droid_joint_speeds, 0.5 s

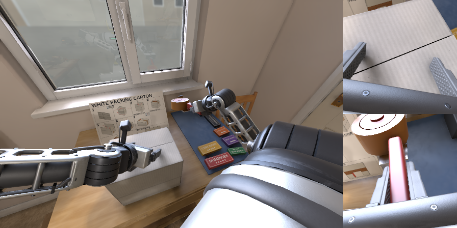R joints -16 35 37 129 -145 80 16, 387 -473 256, 70 -24 -67, -35 -94 -3, 22. L joints 102 1 -119 112 34 -41 89, 367 -159 229, 39 -60 -70, -84 -54 0, 100. Torso joints 476. Base. Head -42 38. Camera 104 -57 602, 59 -53 -62, -67 -74 0

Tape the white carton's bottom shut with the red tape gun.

[0.71, 0.89, -0.68, 0.22, 0.63, 0.74, 1.22, 1.00, 0.00, 0.00, 0.00, 0.00, 0.00, 0.00, 0.00, 0.09, 0.001, 0.000, 0.000, 0.000, 0.00, 0.00]
